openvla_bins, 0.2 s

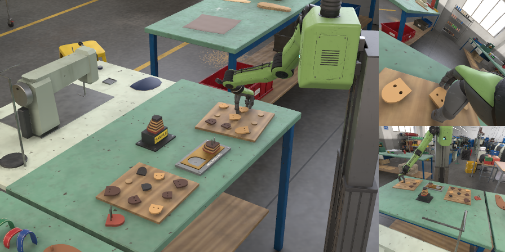R 255 -84 2679, 3 86 50, 72 -37 59, 61, tips 15 9 124, 24 85 126, 6 85 125, -10 40 66. Base. Camera 1283, -1 -87 -49

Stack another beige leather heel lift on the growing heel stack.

128 128 128 128 128 128 157 128 130 128 129 126 128 128 126 128 128 128 128 128 128 128
